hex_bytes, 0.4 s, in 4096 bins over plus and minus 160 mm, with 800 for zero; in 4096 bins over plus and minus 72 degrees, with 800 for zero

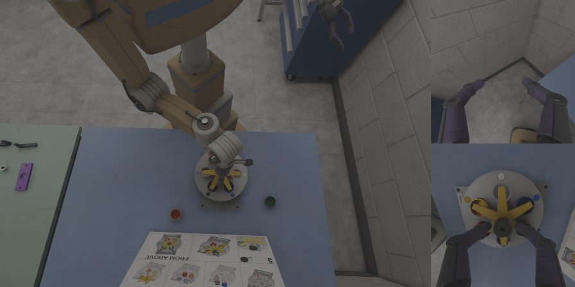R 21 727 170, -1 100 0, -11 -1 -99, 40, tips 0 -29 146, 0 28 147. L 439 541 584, 65 61 -45, -57 -1 -82, 69, tips 0 43 146, 0 -42 147. Base. Camera 1630, 0 94 35, 100 0 0

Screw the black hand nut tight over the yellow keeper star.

7FF7FB8018028082A6AE5800800800800800800800800800800800800731800800800800800800800800800
